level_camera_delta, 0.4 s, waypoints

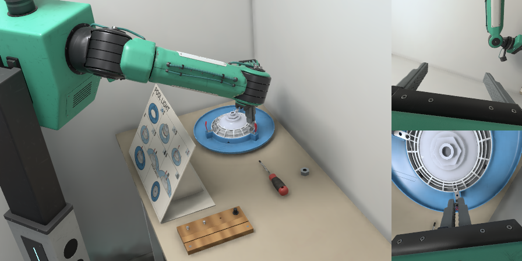R 90 1108 1608, 1 100 0, 68 -1 74, 7. L -298 795 1608, 95 -27 14, 27 96 2, 110. Base. Camera 1202, -6 58 81, 99 10 0

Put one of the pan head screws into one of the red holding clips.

R502519499500500500493 L500500501500500500500 B500500500
